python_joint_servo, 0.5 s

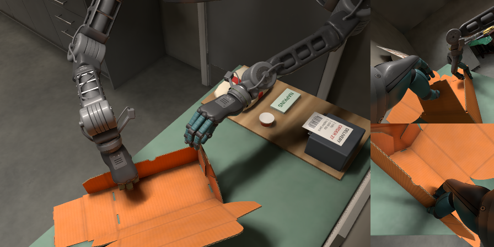R joints 39 32 -32 78 47 -78 -5, 615 -278 846, -25 -11 -96, 87 40 -27, 0, tips 17 38 123, 22 51 124, 4 49 123, -12 46 121. L joints 68 31 -86 94 21 -13 52, 608 -78 981, 37 -49 -79, -48 62 -62, 39, tips 15 -20 124, 21 -74 126, 4 -74 125, -13 -75 122. Torso joints 355. Base. Camera 1120 -81 1608, -67 -3 -74, 5 100 -8
right.servo_j([0.684, 0.565, -0.565, 1.354, 0.813, -1.365, -0.093])
right.gripper.move(0.000)
right.move_thumb(0.017, 0.038, 0.123)
right.move_index(0.022, 0.051, 0.124)
right.move_middle(0.004, 0.049, 0.123)
right.move_ring(-0.012, 0.046, 0.121)
left.servo_j([1.188, 0.544, -1.509, 1.638, 0.360, -0.233, 0.915])
left.gripper.move(0.039)
left.move_thumb(0.015, -0.020, 0.124)
left.move_index(0.021, -0.074, 0.126)
left.move_middle(0.004, -0.074, 0.125)
left.move_ring(-0.013, -0.075, 0.122)
torso.move(0.355)
base.move(0.000, 0.000, 0.000)

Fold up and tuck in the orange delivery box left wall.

right.servo_j([0.669, 0.563, -0.572, 1.350, 0.809, -1.357, -0.093])
right.move_thumb(0.020, 0.071, 0.107)
right.move_index(0.019, 0.034, 0.116)
right.move_middle(0.004, 0.044, 0.120)
right.move_ring(-0.012, 0.044, 0.120)
left.servo_j([1.067, 0.481, -1.405, 1.581, 0.260, -0.212, 0.890])
left.gripper.move(0.038)
left.move_thumb(0.015, -0.021, 0.124)
